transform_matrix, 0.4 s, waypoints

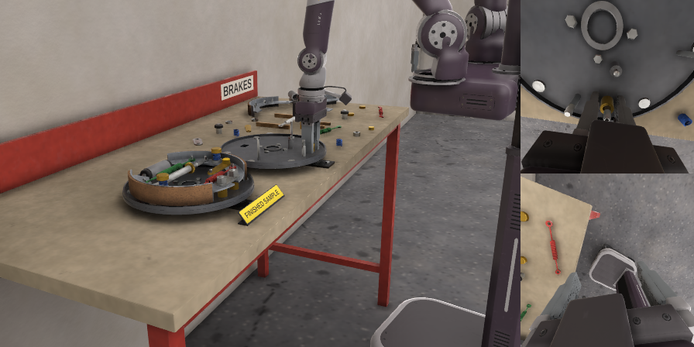R 292 -380 1008, 1 0 -100, -75 -66 -1, 94. L 331 317 888, 1 1 -100, 18 -98 -1, 28. Base. Camera -382 1438 1269, 59 -74 -32, -79 -61 -2
right matrix: 0.658 -0.753 0.008 0.292 -0.753 -0.658 0.002 -0.380 0.004 -0.007 -1.000 1.008; gripper: 0.094
left matrix: 0.984 0.175 0.005 0.331 0.175 -0.984 0.010 0.317 0.007 -0.009 -1.000 0.888; gripper: 0.028
base: 0.000 0.000 0.000

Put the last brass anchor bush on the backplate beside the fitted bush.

right matrix: 0.658 -0.753 0.008 0.292 -0.753 -0.658 0.003 -0.380 0.003 -0.008 -1.000 1.008
left matrix: 0.986 0.166 0.006 0.333 0.166 -0.986 0.012 0.314 0.007 -0.011 -1.000 0.935; gripper: 0.033
